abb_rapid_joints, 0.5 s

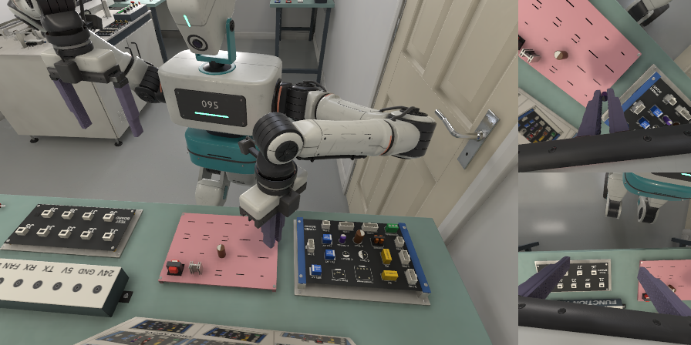R joints 155 36 -114 101 -38 100 -122, 334 -165 241, 0 0 -100, 0 100 0, 128. L joints 108 51 -86 103 -75 104 -65, 435 241 88, 1 -1 -100, -86 50 -1, 11. Torso joints 197. Base. Camera 753 302 583, -70 -19 -69, -25 97 -1
T_ROB_R: MoveAbsJ [154.6,35.9,-113.8,101.0,-37.9,99.6,-121.7], vmax, fine, tool0;
T_ROB_R: g_MoveTo 128.0;
T_ROB_L: MoveAbsJ [107.9,50.8,-86.2,103.3,-74.8,103.7,-65.4], vmax, fine, tool0;
T_ROB_L: g_MoveTo 11.3;
Set_torso [196.8];
Set_base [0.0,0.0,0.0];

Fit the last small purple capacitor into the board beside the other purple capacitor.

T_ROB_L: MoveAbsJ [108.6,70.5,-86.1,104.4,-78.3,108.7,-49.6], vmax, fine, tool0;
T_ROB_L: g_MoveTo 7.2;
Set_base [-0.1,0.0,0.0];
